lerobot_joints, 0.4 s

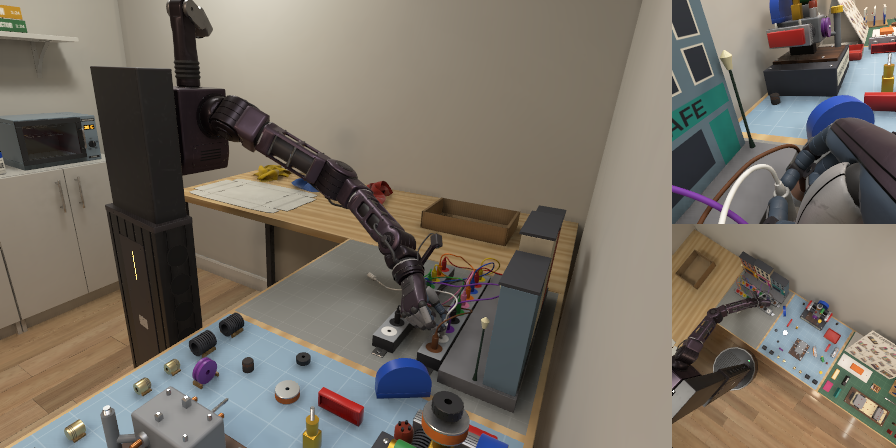R joints 45 51 128 52 -99 -16 96, 27 -812 51, 12 -76 -64, -98 -17 2, 1, tips 16 30 91, 15 50 92, 5 38 52, -9 36 47, -18 35 43. Torso joints 663. Base. Camera -612 -1045 490, 74 58 -35, 63 -78 3
{"j1.pos": 45.3, "j2.pos": 51.2, "j3.pos": 128.1, "j4.pos": 52.3, "j5.pos": -99.0, "j6.pos": -16.3, "j7.pos": 96.2, "grip.pos": 2, "thumb_x.pos": 15.5, "thumb_y.pos": 29.9, "thumb_z.pos": 90.7, "index_x.pos": 15.1, "index_y.pos": 49.8, "index_z.pos": 91.7, "middle_x.pos": 5.2, "middle_y.pos": 37.9, "middle_z.pos": 52.4, "ring_x.pos": -8.8, "ring_y.pos": 36.4, "ring_z.pos": 46.8, "little_x.pos": -18.3, "little_y.pos": 34.8, "little_z.pos": 42.9, "t1.pos": 662.9, "forward.pos": 0.0, "left.pos": 0.0, "turn_left.pos": 0.0}

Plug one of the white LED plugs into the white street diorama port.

{"j1.pos": 45.0, "j2.pos": 51.1, "j3.pos": 128.3, "j4.pos": 52.3, "j5.pos": -98.9, "j6.pos": -16.2, "j7.pos": 96.3, "grip.pos": 0, "thumb_x.pos": 15.8, "thumb_y.pos": 36.8, "thumb_z.pos": 87.7, "index_x.pos": 16.0, "index_y.pos": 42.9, "index_z.pos": 88.0, "middle_x.pos": 5.2, "middle_y.pos": 37.7, "middle_z.pos": 52.6, "ring_x.pos": -8.9, "ring_y.pos": 36.6, "ring_z.pos": 46.4, "little_x.pos": -17.8, "little_y.pos": 34.4, "little_z.pos": 43.3, "t1.pos": 662.9, "forward.pos": 0.0, "left.pos": -0.1, "turn_left.pos": 0.0}
